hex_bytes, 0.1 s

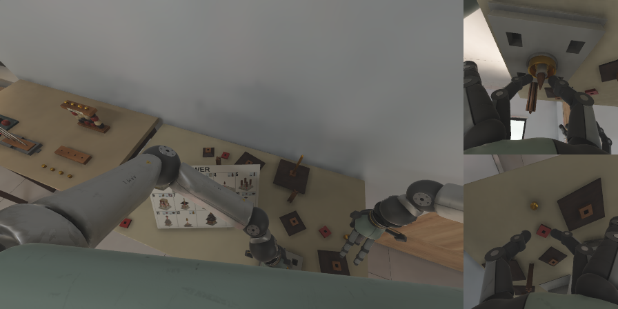R 441 734 168, 0 100 0, -48 0 -88, 32, tips 0 -26 145, 23 103 129, 0 24 146, -23 103 129. L 174 776 51, 39 91 -17, 34 3 94, 25, tips 0 22 145, 23 -99 133, 0 -21 147, -23 -100 131. Base. Camera 848, 0 82 57, 100 0 0

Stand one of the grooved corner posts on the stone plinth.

800800800800800800BEC800800800800800800800800800800800800800800800800800800CB0800800800800800800800800800800800800800800800
